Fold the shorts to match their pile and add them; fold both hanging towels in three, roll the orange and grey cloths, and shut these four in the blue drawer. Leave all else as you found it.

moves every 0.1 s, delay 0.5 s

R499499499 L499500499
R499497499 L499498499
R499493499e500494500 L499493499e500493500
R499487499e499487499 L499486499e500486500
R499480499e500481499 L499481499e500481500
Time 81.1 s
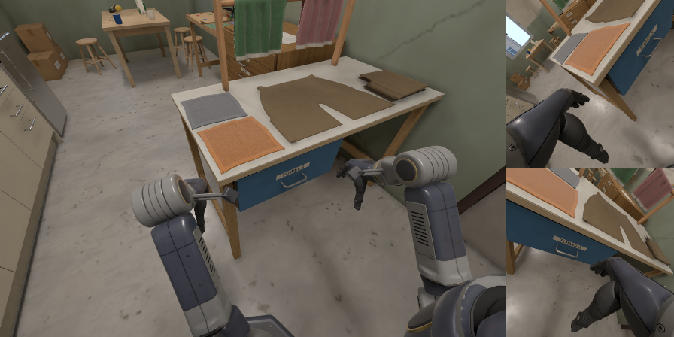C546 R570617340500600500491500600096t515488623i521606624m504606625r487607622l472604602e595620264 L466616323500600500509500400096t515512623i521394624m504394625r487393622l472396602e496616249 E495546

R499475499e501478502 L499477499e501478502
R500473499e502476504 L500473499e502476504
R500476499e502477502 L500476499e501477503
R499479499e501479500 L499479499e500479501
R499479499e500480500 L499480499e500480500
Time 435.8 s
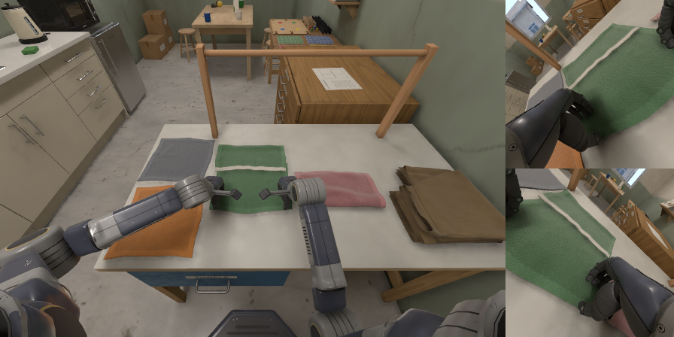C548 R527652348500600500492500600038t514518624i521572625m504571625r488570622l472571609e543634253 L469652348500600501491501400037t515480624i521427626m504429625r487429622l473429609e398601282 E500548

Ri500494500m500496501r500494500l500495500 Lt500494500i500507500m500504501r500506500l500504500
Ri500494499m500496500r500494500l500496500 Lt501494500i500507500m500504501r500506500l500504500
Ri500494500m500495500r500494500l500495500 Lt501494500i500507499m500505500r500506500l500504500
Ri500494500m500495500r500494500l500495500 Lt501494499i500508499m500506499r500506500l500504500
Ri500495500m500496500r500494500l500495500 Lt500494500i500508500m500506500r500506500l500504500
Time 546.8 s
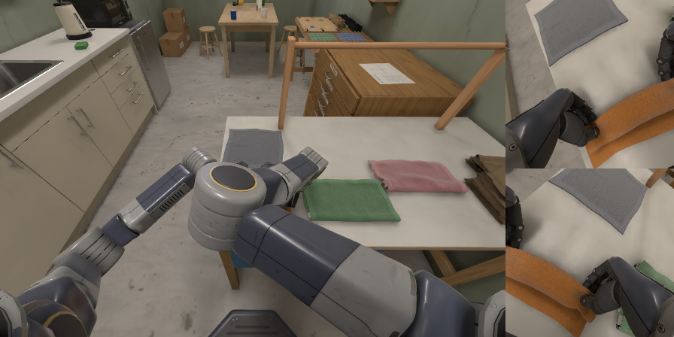C548 R524650338484587454500547588010t515529626i521555626m504554625r487549622l472553609e492559286 L479650338516587454500453412010t515473625i521447626m504448626r487447622l472447609e414611287 E500548

Rt504541483i498482491m501493495
Rt507550474i497476487m501489494 L501502499t506454475i497526487m502513493
hold
Li497526486m498514493
Ri497476488m499488494 Lt506453475i497526486m502514493
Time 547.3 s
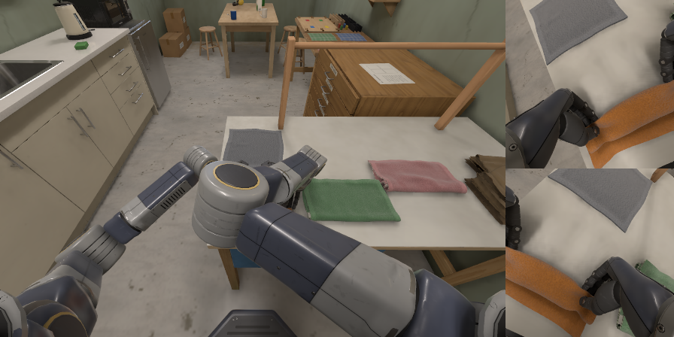C548 R524651338484586452500549587008t515528625i521550626m504550625r487548622l472548609e492559286 L479651338516586452500452412004t515469625i521449626m503450625r487453622l473452609e414611287 E500548

Lm503514493
Rt506547475i497475487 Lt506452474
R502499500502500500500t507549474m500487493 L501499499502500500500m502515492
R502496501505500500500i497476486m501487493 L501496500504500500500
R502494502507500500500 L500494500506500500500
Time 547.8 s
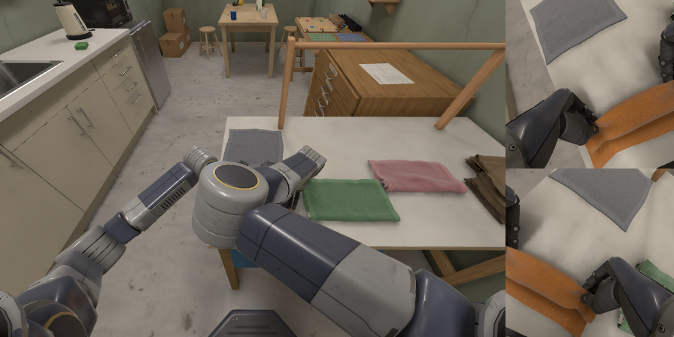C548 R524651338484586452500549587004t515531625i521550625m506550625r487548622l472548609e492559286 L479651338516586452500452412003t515469625i521450626m503450625r487453622l473452609e414611287 E500548

R502492502508500500500i497475486 L500492501507500501500
R501491503508500500500t506546475i497475486 L500492502508500501500
R501491503509500500500t505540482i497478490m501489495 L500492502509500500500t505457479i497524488m502513493
R502491503509500500500t503532487i498482492m501491496 L500491502509500500500t504464485i497520491m502511495
R502492503510500500500t503526491i498485494m502492497 L501491502509500500500t502472490i498516493m501509496
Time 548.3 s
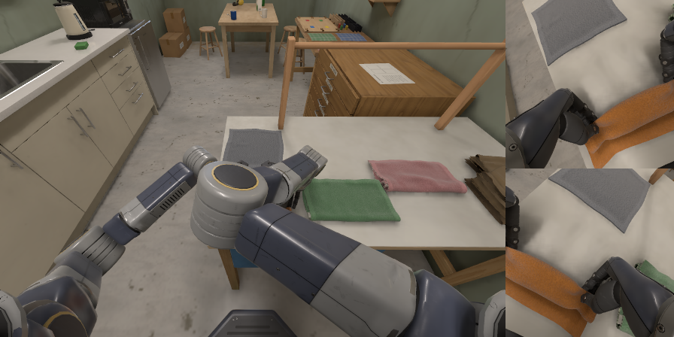C548 R524650338484588455500545589003t515532625i521549625m505550625r487548622l472548609e491558284 L479650338516588455500455411003t515468625i521450626m503451626r487453622l473452609e414611286 E500548

R501493504511500500500t503528490e496497493 L501492503511500500500t502474491i498515494m500509496
R501493504512500500500m502491496 L500493504512500500500t501472490
R501493505512500500500 L500493505513500500500
R501494505513500500500 L500493506513500500500e495504491
R501494505514500500500 L501494506514500500500e495504490
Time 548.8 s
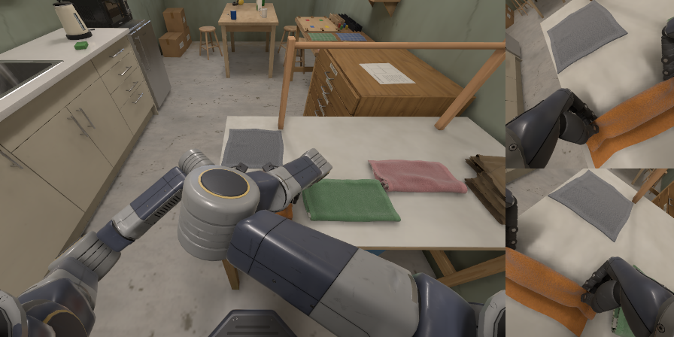C548 R525645341484594470500530595003t515532625i521550625m502550626r487548622l472548609e488556280 L479645340516594469500469405003t516468625i522449626m505450627r487453622l473452609e412612283 E500548

R501495505514500500500 L501495505514500500500
R501496504514500500500 L501496503514500500500
R501497501514500500500 L501497501514500500500
R501499499514501501500e495523483 L500499499514500500500
R501500497514501501500 L500500497514500500500
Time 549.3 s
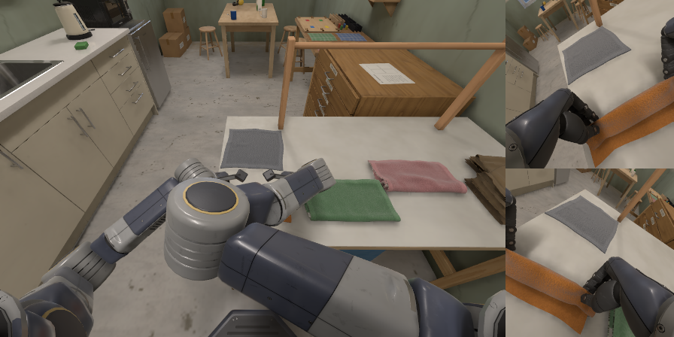C548 R525642345484599493500508600003t515531625i519550625m503550626r487548622l472548609e485558274 L478642344516598492500492400003t516469626i524451625m503451627r487453622l473452609e409615277 E500548

R501500496514500500500 L501500496514500500500
R501500496514500500500 L501500496514500501500e501509475
R501500496514500500500 L500500496513500501500
R501500496513500501500 L500500496513500500500
R501501495513500501500 L500501495513500500500
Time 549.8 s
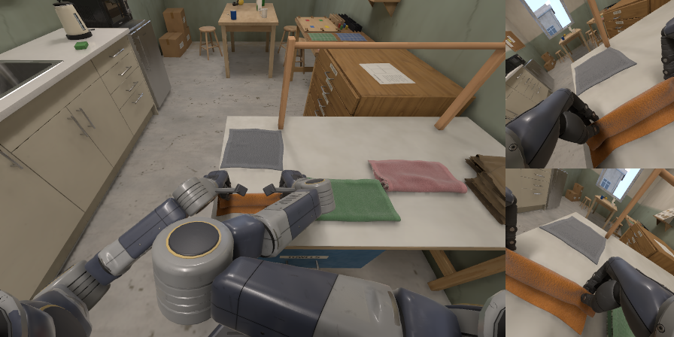C548 R525640347484597518501482598003t515532625i519550625m503551627r487548622l472548609e482570264 L478641347516597518500518402003t516469626i524451625m502450627r487453622l473452609e409621266 E500548

R501501495512500500500e507526474 L501501494512500500500
R501501494512500500500e507522475 L501501494511500500500
R501502493511500500500e509522475 L500502493511500500500
R500503493510500501500e511522475 L499503493511499500500
R500503493510500501500e512519476 L500503493510500500500
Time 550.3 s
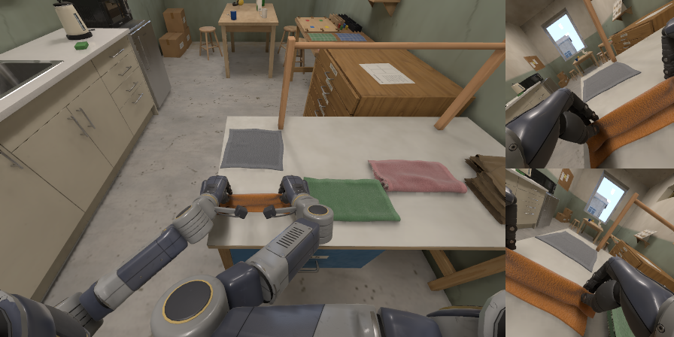C548 R525640346484590542500458591003t515532625i519551626m503551627r487548622l472548609e483587249 L478641346516590541500542409003t516468625i524450625m502450627r487453622l473452609e410625252 E500548

R501503493509500500500e510514481 L501504493508500500500
R501503493508500500500e506508487 L501503493507500501500e494496496
R501502495e503503494 L500502495505500501500e494497500
R501501498502501500500e501501498
hold
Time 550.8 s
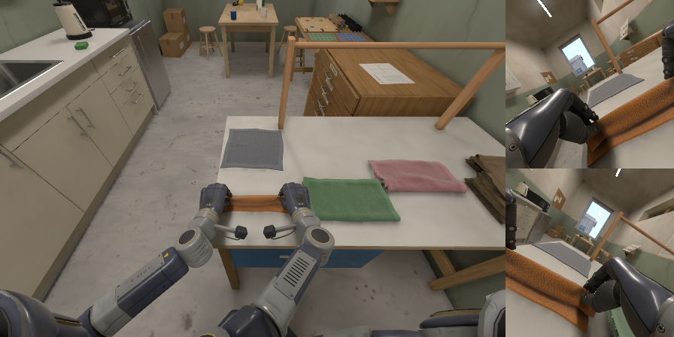C548 R524641344484579559500440580003t515533625i519551626m503551627r487548622l472548609e488599236 L478641343516579559501560420003t516468625i524450626m502450627r487453622l473452609e409625242 E500548

hold
R501500496501500501500e499498501 L501499497502500500500
R501500494503499501500e498497502 L501500495503500500500e493495503
R501501493504499500500e498497501 L500501493503500500500e491494506
R501502493503500500500e498497500 L501502493504500500500e492495505
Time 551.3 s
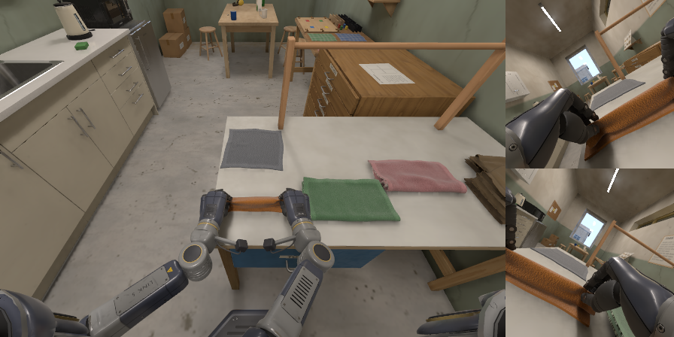C548 R525642342485573566500433574003t515533625i519551626m503551627r487548622l472548609e490601232 L478643342515574566500566425003t516468625i524450626m502450627r487453622l473452609e407624241 E500548

R500502492503500500500e498497501 L501502492504500500500
R500503492504500500500e498496502 L501502492504500500500
R501504492e497496503 L501503492
R501504492e497496504 L500504492502500500500
R501504492501500501500e498498501 L500504492
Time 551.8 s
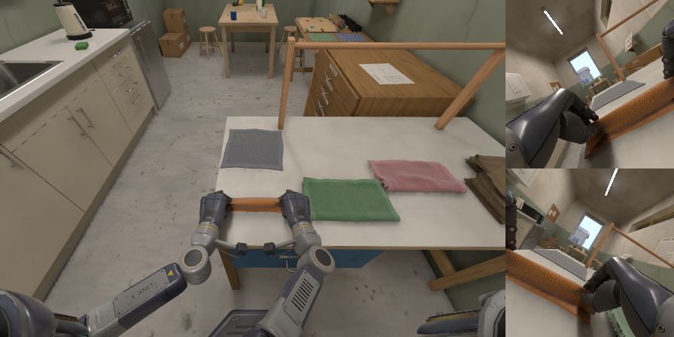C548 R525643340484571569500430572003t515533625i519551626m503551627r487548622l472548609e489600233 L478643340516571568500569428003t516468625i524450626m502450627r487453622l473452609e404622243 E500548

R501503492e500499498 L501504492e494494506
R501504492e501500497 L501503492e493493509
R501504493e500500498 L501503493e494495508
R501503494499500500500 L501503495499500500500
R501502495 L501503496
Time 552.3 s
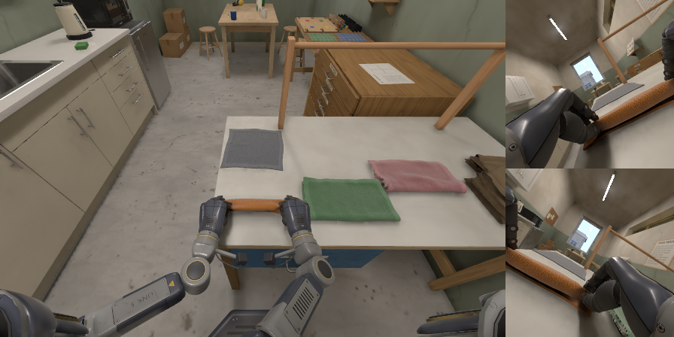C548 R524644336484568572500428569003t515533625i519551626m503551627r487548622l472548609e487597234 L478644336516567572500573432003t516468625i524450625m502450627r487453622l473452609e402620242 E500548

L500502497499500500500
L500501498
Rt502529489i500483493 Lt502470489i495515493m502510494
Rt503533487i500481492m502489494 Lt503466486i495517492m503511493
Rt504537484i499479490m502487493 Lt504462484i495520491m503512493
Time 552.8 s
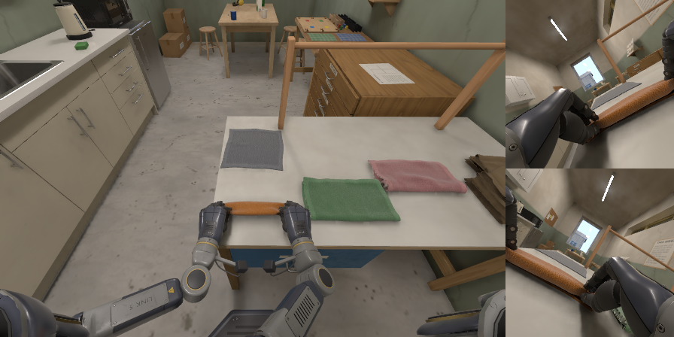C548 R524646333484568571500428569003t515533625i519551626m503551627r487548622l472548609e487597232 L479646333516568572500573431003t516468625i524450625m502450627r487453622l473452609e400619246 E500548

Rt504541480i498476488m502486492 Lt505460480i497524488m502514492
R501500499500500500500t505544477i498474487m502485491 L501499499
Rt505546474i496471485m503484491 Lt503467486i498519491m497512494
Rt503541478i496474487m501485491 Lt502474490i498516493m499510495
Rt502534485i497478490m500487493
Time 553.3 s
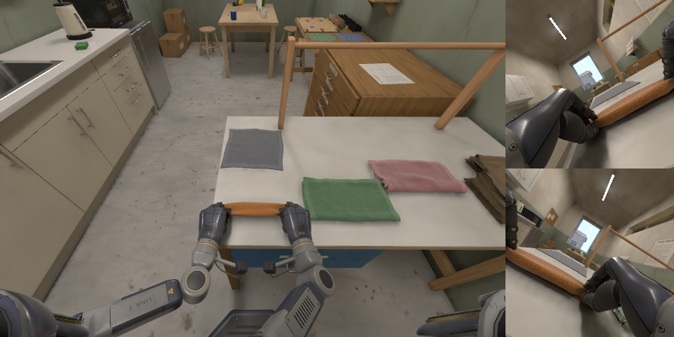C548 R524647333484568571500428569002t516534625i520551626m503551627r487548622l472548609e487597232 L479647332516568571500572431002t515467625i521448626m507449627r487453622l473452609e400618246 E500548

Rt501528488i497482492m501489494
R501500500494500500500t500521492i498488495m501494496r500504500l499505501 L500500500494500501500t502481493i499510496m502504497r500495500l498495501
R501499501486500500500t499503497i499508500m500510499r500511500l498515502 L500499500487500501500t501498498i500491501m501489499r499483501l497485502
R501498502483500500500t497487499i499520500m500517499r500522501l500526501 L500498501483500500500t500512499i499480500m501478499r498474500l498475501
R502498502483500500500t498483500i499520500m500520499r500522500l501523499 L501497501482500500500t500516499i499478499m501481499r500480500l501476499
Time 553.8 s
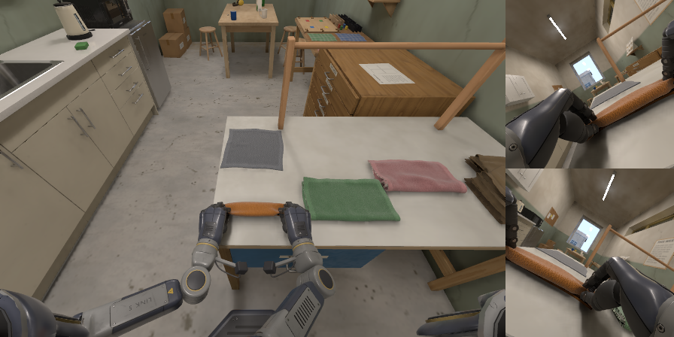C548 R524647333484568571500428569002t517535625i522552626m503552628r487548622l472548609e487597232 L479647332516568571500572431003t515467625i521448626m502450627r487453622l473452609e400618246 E500548

R502498502482500500500t498481500i499520498m501517498r501515499 L501497502482500500500t499517500i499480497m501482498r502491499l502485498
R501498502482500500500t500491500i499508499r501509499l501507499 L502497502482500500500t500508500i500491499m501492499r502494499l502493498
R501498502482500500500t500498500m500503499 L502498502483500500500t500502500i500498500m500496500
R501498501483500500500i500499500e493465536 L502498500483501500500m500500501
R501498500485500499500 L501498500484500500500t500499500
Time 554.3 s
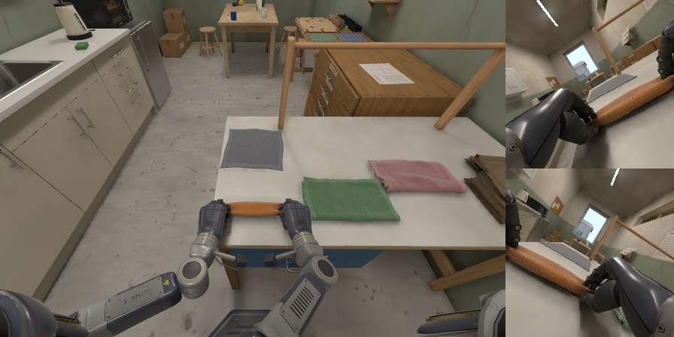C548 R525647333484581557500443582019t516530624i522564626m504564627r487563623l471567611e484591237 L478647333515581557500557418020t515471624i521436627m503435626r486434622l470433611e400619246 E500548

R501498499486499499500i500499500 L501498499486500500500i500501500m500501500
R501499498487499500500 L501499498488500500500
R501499497489500500500 L501499498490500500500
R500499496492500500500 L501499496492500500500
R500499495495500500500 L500499495494500500500
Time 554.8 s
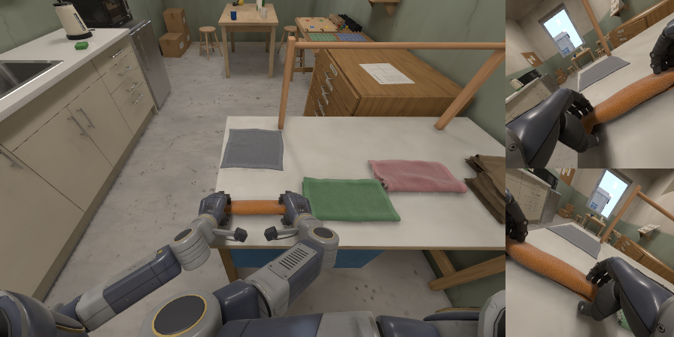C548 R525647333484595528501472596043t515518625i521576625m504576625r488576622l472578610e480575254 L478646333516595527500528404043t515482624i521424625m504424625r488425621l473422609e404621254 E500548

R501500494496500500500m500499501 L500499494496500500500
R501500494497500500500e501491505 L501500495
R501500495 L501500495499500501500
R501499496 L501499496
R501499496 L501498497
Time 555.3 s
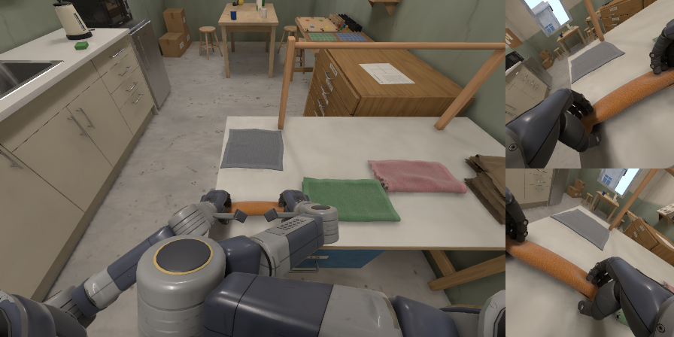C548 R525646331484598508500492600043t515518625i521575625m504576625r488576622l472578610e480564262 L479646331516598508500508400042t515482624i521424625m504424625r488425621l473422609e407621259 E500548

R500498497 L501498497
R500497498m500499499 L501497497m500501500
R501495499 L501495498
R501493499 L501493499
R501492499 L501492499
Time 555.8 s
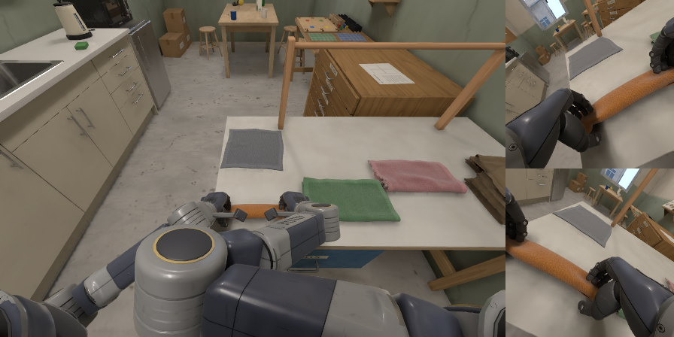C548 R525646329485599505500495600042t515518625i521575625m504576626r488576622l472578610e480562263 L479646329515599505499505400042t515482624i521424625m504424625r488425621l473422609e407621260 E500548

R501491499m500501500 L501490499
R501490500 L500489500
R501489501 L501489501
R501489501 L501490501
R501493500 L501493500
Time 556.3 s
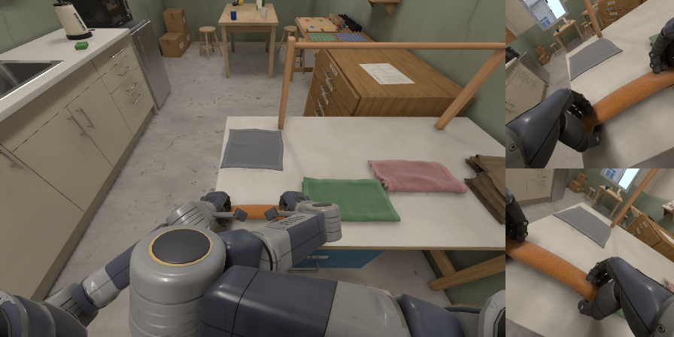C548 R525644329484599505500495600042t515518625i521575625m504575625r488576622l472578610e480559262 L479644328515599505499505400042t515482624i521425625m504425625r488425621l473422609e407621260 E500548

hold
hold
hold
Re499505498
Re497516492
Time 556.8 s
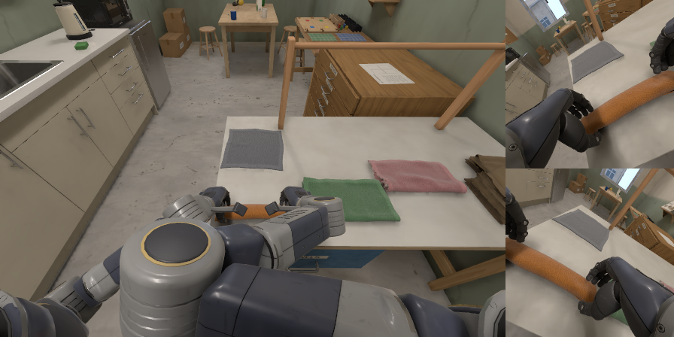C548 R525638329484599505500495600042t515518625i521575625m504575625r488576622l472578610e480555262 L479638329515599505499505400042t515482624i521425625m504425625r488425621l473422609e408620264 E500548

Re496527486
R500499499e497526486
Re499514493
hold
hold
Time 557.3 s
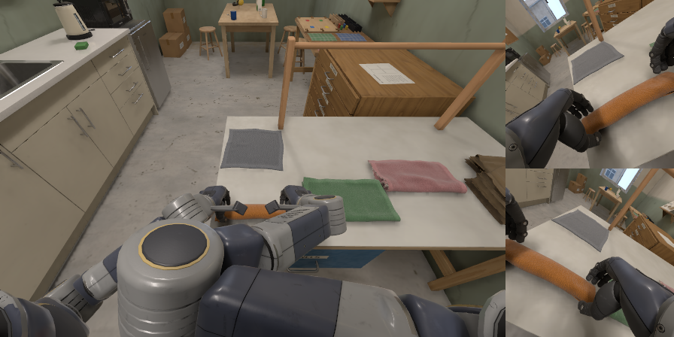C548 R525638329485599505500495600042t515518625i521575625m504575625r488576622l472578610e480558260 L479638329515599505499505400042t515482624i521425625m504425625r488425621l473422609e408620264 E500548

B502500500
B512500499
B526500499
L501501503 B537500499
B540499498
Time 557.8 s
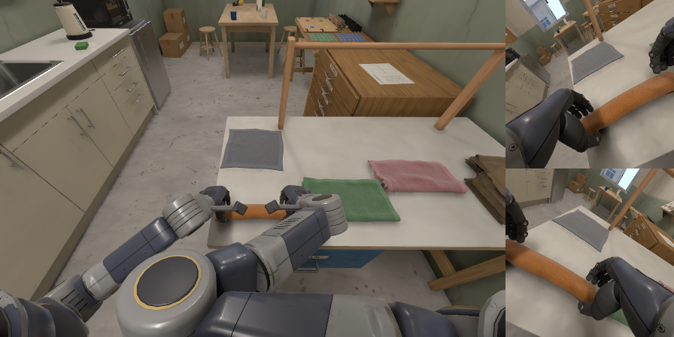C548 R525638329484599505500495600042t515518625i521575625m504575625r488576622l472578610e479565256 L479638329515599505499505400042t515482624i521425625m504425625r488425621l473422609e408620264 E500548

B535499498
B523500499
B509500500
hold
hold
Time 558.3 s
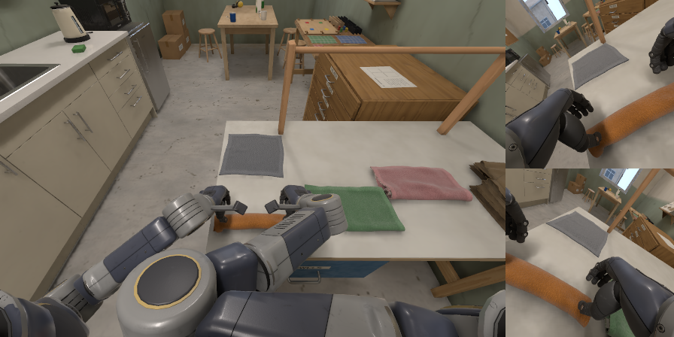C548 R525638329484599505500495600042t515518625i521575625m504575625r488576622l472578610e479565256 L479638329515599505500505400042t515482624i521425625m504425625r488425621l473422609e408620264 E500548

hold
hold
hold
hold
hold
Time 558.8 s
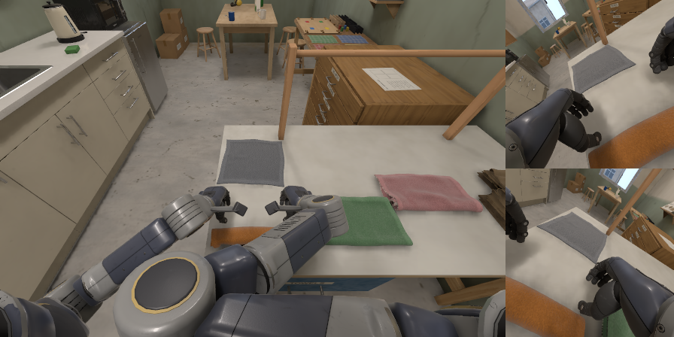C548 R525638329484599506500494600042t515518625i521575625m504575625r488576622l472578610e479565257 L479638329515599505499506400042t515482624i521425625m504425625r488425621l473422609e408620264 E500548

hold
hold
R499500507t500502500i500499500r500498500l500498500 L499500509t500499500r500502500l500502500
R497500515t500507499i500497500m500499500 L497500518t500493499i500503499m500502499
R496500520t500502500i500498500m500498500 L496499524t500498500i500502500m500502500
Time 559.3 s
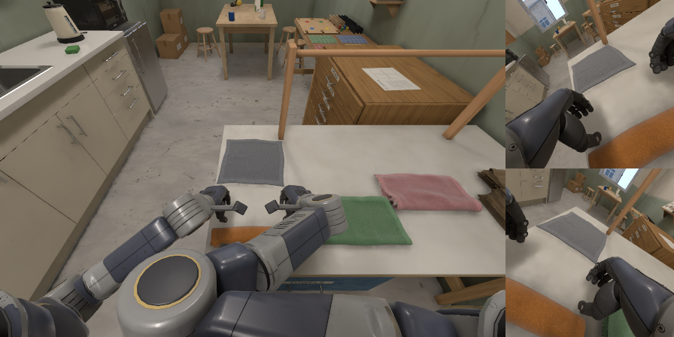C548 R525638329484599505500495600042t515518625i521575625m504575625r488576622l472578610e479565256 L479638329515599505499505400042t515482624i521425625m504425625r488425621l473422609e408620264 E500548

R495499523t500507499i500496500 L496499526t500494500i500504500m500502500
R496499526t500498500i501500500e505496518 L495499529t500502501i500500501m500500501e499491517
R496499528i500501500e506496520 L496499531e499489519
R496500529e507498521 L497500533501499500500i500499500e500489520
R497500531e508499521 L498500534e502489520
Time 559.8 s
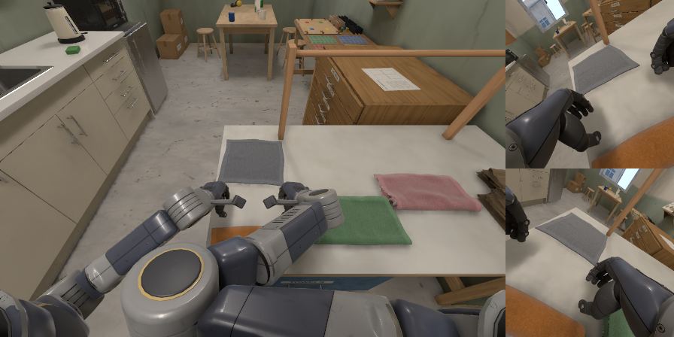C548 R523638335484599505500495600037t515522624i521573625m504575625r488574622l472576610e480564260 L477638335515599505499505400036t515478624i521427625m504426625r488426621l473424609e408619267 E500548

R499501533e510501524 L498501535e504488521
R499502535e512503525 L499502535500500500500
R500505535e513504525 L500505535
R501507533e515504526 L501506533
R502509529e514508522 L501508529
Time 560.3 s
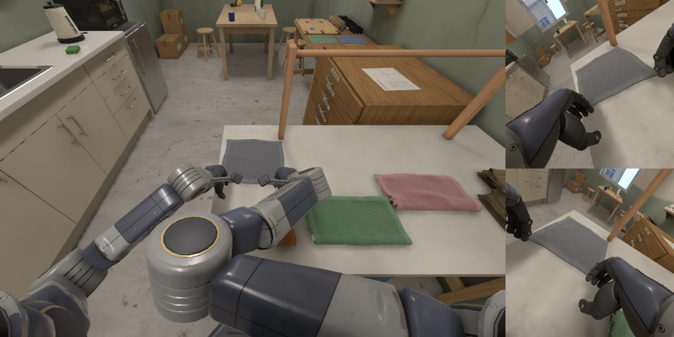C548 R521638351484599505500495600038t515521624i521574625m504574625r488574622l472576610e483563270 L475638353515599505500505400038t515479625i521427625m504426626r488426621l473424609e408613277 E500548

R501509524500500500500e514509520 L501509524
R500511518 L501511518500499500500
R501512512 L501512512
R501508505 L500508505
hold
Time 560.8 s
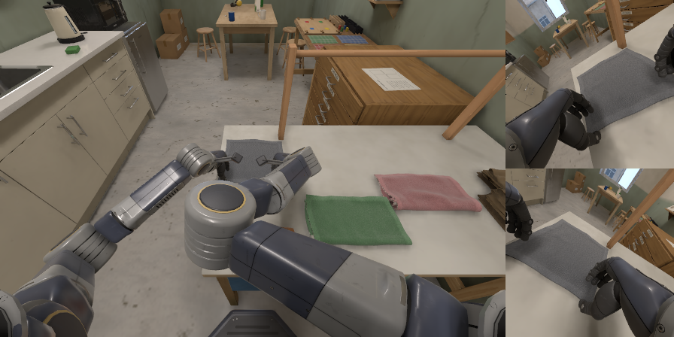C548 R521642369485599505500495600038t515521624i521574625m504574625r488574622l472576610e490565282 L475642371515599504500504400038t515480625i521427625m504426626r488426621l473424609e412607288 E500548

R500500499
L501499499
hold
R501501499 L501501500
R500502499 L501503500
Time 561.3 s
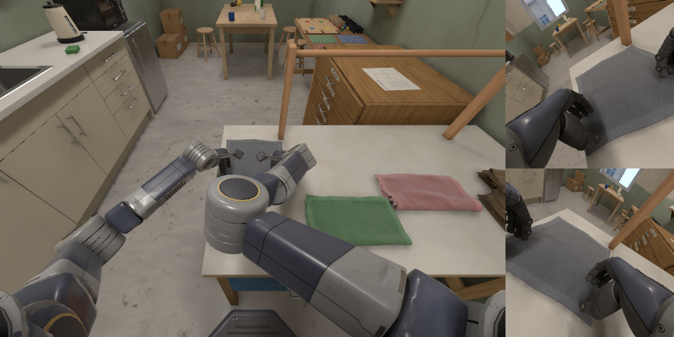C548 R521647375484599504500496600038t515521624i521574625m504574625r488574622l472576610e493568287 L474647378515599504501504400038t515480625i521427625m504426626r488426621l473424609e414607290 E500548

R500503500 L501504500
R500504500500499501500 L500504500500501499500
R500504500 L500504501
R500503500 L500503501
hold
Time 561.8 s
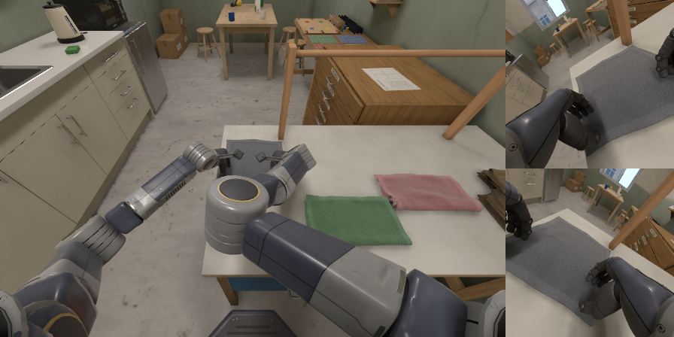C548 R521648375485599504500496600038t515521624i521574625m504574625r488574622l472576610e493569287 L475648378515599504501504400038t515480625i521427625m504426626r488426621l473424609e415607290 E500548

hold
hold
R501501498 L501500499
R501502499 L501503499
R500503499 L502504499
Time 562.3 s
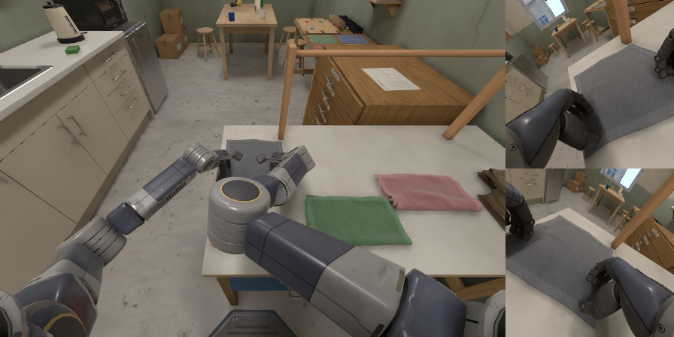C548 R520649376484599504499496600038t515521624i521574625m504574625r488574622l472576610e494570287 L474650379516599504500504400038t515480625i521427625m504426626r488426621l473424609e415608290 E500548

R500503499 L502504499
R500503499 L502505499m500500499
R500504499
R500504500500500500500
Rt500499501m500500501r499500500 L501505499t501500500
R500504499
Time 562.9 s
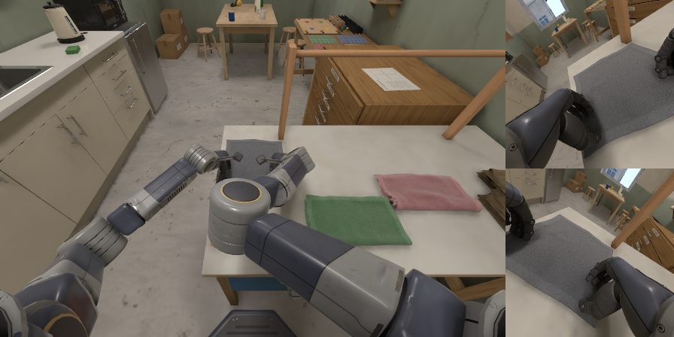C548 R520650376484599504499496600038t515521624i521574625m504573625r488574622l472576610e494571288 L475651379516599504500504400038t515480625i521427625m504427626r488426621l473424609e415608290 E500548

hold
hold
Rr500500499 Lm499501501
hold
Rt500505500i500495500m500495500r500495500l500496500 Lt501495500i500505500m500504500r500504500l500506500
Rr500496500 Lm500505500
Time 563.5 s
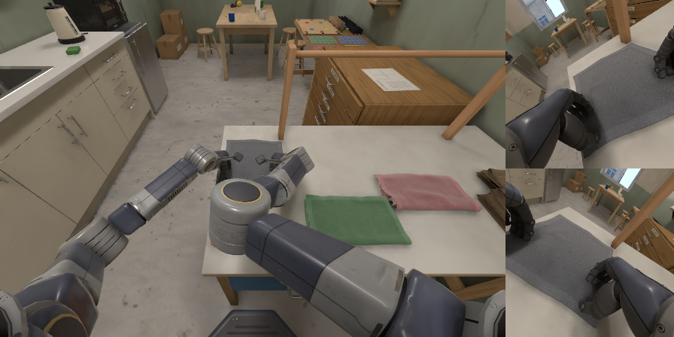C548 R520650377484599504500496600038t515521625i521574625m504573625r487574621l472576610e494572288 L475651380516599504500504400038t514479624i521427625m504426625r488427621l473424609e416608291 E500548

Rt500506500i500495500m500494500r500496500 L501505499i500505500m500505500r500504500l500506500
Rt500506500i500495500m500495500r500495500l501495500 Lt500495500i500505500m500505500r500504500l500505500
Rt500506500i500495500m500495500 Li500505500m500505500r500504500l500505500
Rt500506500i500495500m500495500r500496500l500495500 Lt500495500i500505500m500505500r500504500l500505500
Rt500507499i500495500m500495500r500495500l500495500 Lt500495500i500505500m500505500r500504500l500505500
Rt500507499i500495500m500495500r500495500l500494500 Lt500494500i500505500m500505500r500504500l500504500
Rt500507499i500495500m500495500r500495500l500494499 Lt500494500i500505500m500505500r500504500l500504500
Ri500494500m500495500r500495500l500494500 Lt500494500i500505500m500505500r500504500l500504500
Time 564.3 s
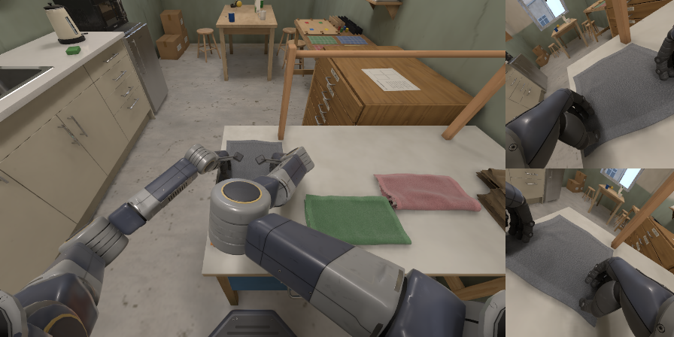C548 R520650377484599504499496600028t515524625i521567625m504567625r487568621l472571610e494571288 L475651380516599504500504400028t515476625i521434625m504432625r488432621l472432609e416608291 E500548

Rt499504500i500494500m500495500r500495500l500494500 Lt499494500i500505500m500505500r500504500l500504500
Rt499504500i500494500m500495500r500495500l500495500 Lt499493499i500506500m500505500r500504500l500504500
Rt499504500i500494499m500495500r500495500l500494500 Lt499493499i500506499m500505500r500504500l500504500
Rt499506500i500493499m500495500r500495500l500494500 Lt499493499i500506499m500505500r500504500l500504500
Rt499501500i500493499m500501500r500495500l500494500 L500506499i500506499m500505500r500504500l500504500
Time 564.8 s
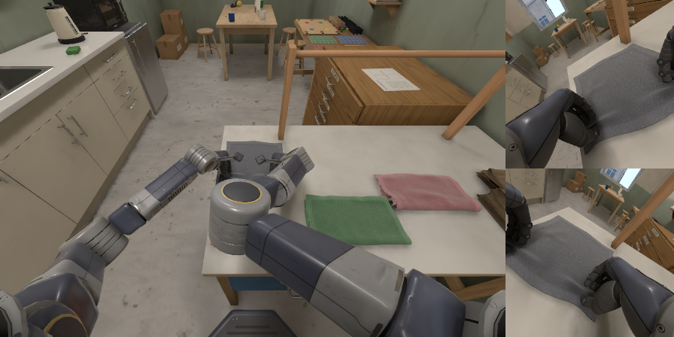C548 R520651377484599505499495600011t516532624i521559626m504559625r487560621l472561609e494572288 L475651380516599504500504400014t516470625i521442626m504440625r488439621l472439609e416608291 E500548

Rr500495500l501494500 Lt499499499m501500500r500504500l500504500
Rt500513497i499494498m500496499r500494500 Lt499497499m500501500r500505500l500505500
Rt502529489i498486494m501491497 Lt501480494i499510496m500505498r500507500
Rt505543478i498479489m501488495 Lt503465485i498517492m500510496
R501505499t506546473i498475487m501487494 L500505498t505455475i497524487m501513494
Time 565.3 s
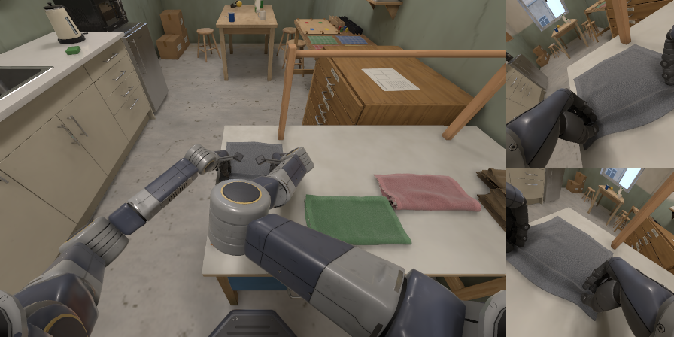C548 R520650377484599505499495600006t516533625i521553626m504555626r487553621l472553610e494572288 L475651380516599505500505400005t516466625i521447626m504444626r488444621l472445609e416608291 E500548

R501505499
L500506499t505457475i497526486m501512494l500501500
Li497527486m501512494
hold
Lt505458475
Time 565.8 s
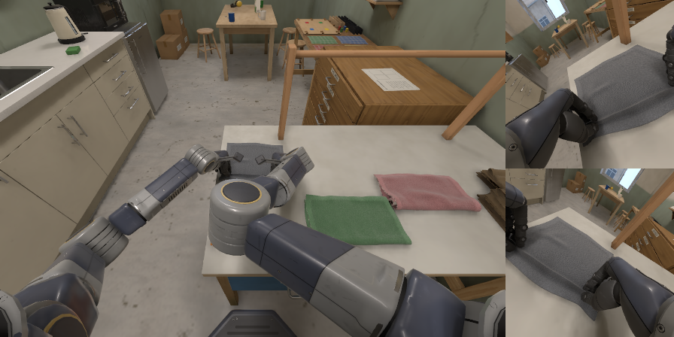C548 R520650377484599505499495600001t515536625i519551626m504553625r487547622l473549610e494572288 L475651380516599505500505400001t516463625i521448626m503447625r488452622l472450609e416608291 E500548

Rt505544474
hold
R501505498
hold
hold
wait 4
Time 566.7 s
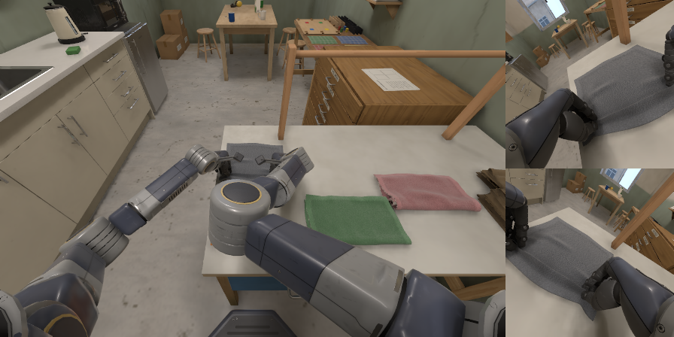C548 R520651377484599505499495600000t516537625i521551626m504553625r487547622l473549610e494572288 L475651380516599505500505400000t517462624i522447626m503448625r488453621l472451609e416608291 E500548

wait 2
R502498497 L499498497
R502490496 L499490495
R502482495 L499482494500499501500
R503477493m501487493 L500476492
R504475491e496484497 L500475490
R504475490e495482495 L500475489
R503475489e495482495 L500474487
R504474487 L501474485e493493503
R504474484 L503474482
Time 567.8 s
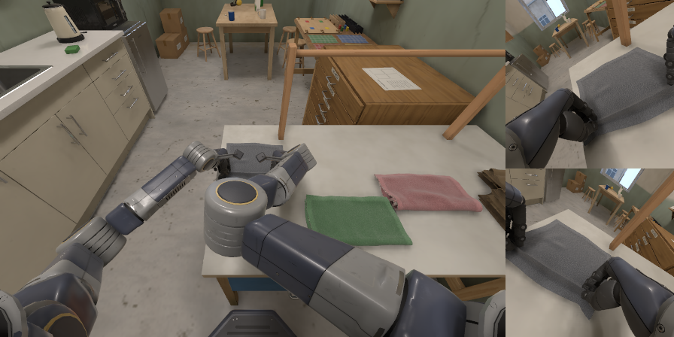C548 R520644374484599504499495600000t517537625i522551626m505554625r487547622l473549610e492568285 L475644376515599505501504400000t517462624i522447626m503448625r488453621l472451609e414607290 E500548

R504473482 L503472480
R504474480 L503474477
R504473480 L504473477
R504474480 L504474477
R503475479500500500500e492496484 L503474477e496491504
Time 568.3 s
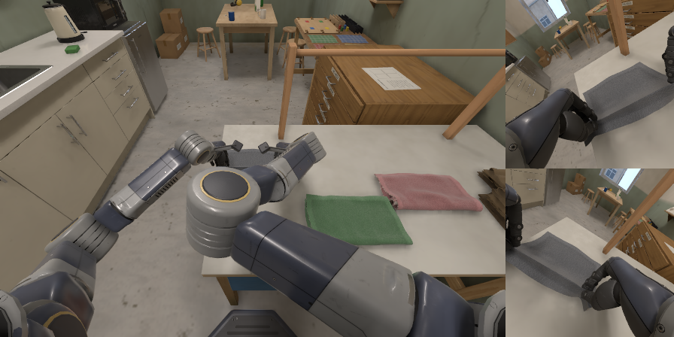C548 R522630368484599504499495600000t517538624i522551626m508554626r487547621l473549610e489558281 L475630369516599505501505400000t517462624i522447626m503448625r488453621l472451609e411604290 E500548

R502475479e491503482 L502475477500500500500e495490504
R502475478500500500500e492510483 L502475477e496490505
R502476479e492516485 L502476478
R502478479501500500500e494512486 L502477478501500501500
R501479479e496507487 L501479478
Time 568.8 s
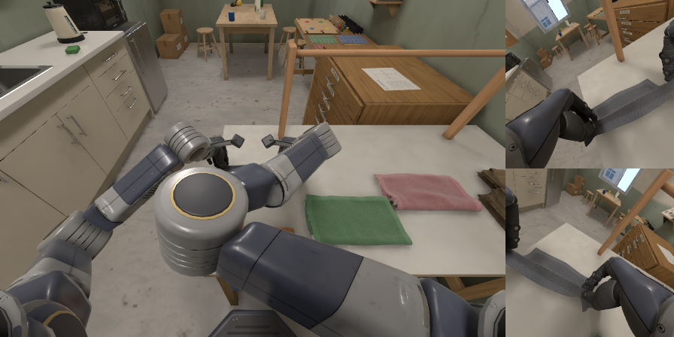C548 R523616358484599505500495600000t517538624i522551626m508554626r487547621l473549610e485551273 L477616358516599505501505400000t517462624i522447626m503448625r488453621l472451609e409601291 E500548

R501481479e495507486 L501481479
R501482480e497503489 L501481481500500500500
R501483482e498505492 L501483482
R501485483e498510493 L500485484
R501488485500500500500e498507493 L500488486e497489504
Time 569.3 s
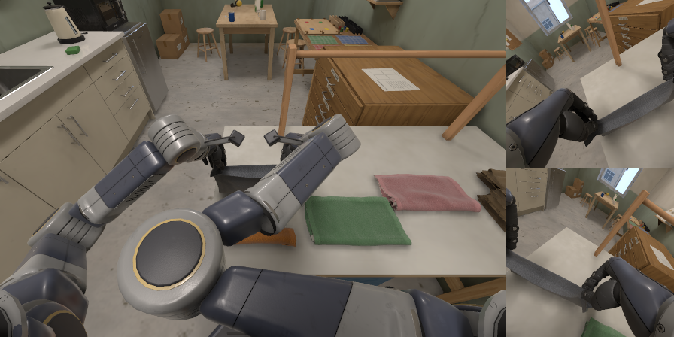C548 R523604346484599506500494600000t517538624i522551626m508554626r487547621l473548610e481557263 L477604346515599506501506400000t517462624i522447626m503448625r488453621l472451609e407597293 E500548

R501493491 L501492491e496490503
hold
hold
hold
R501499499
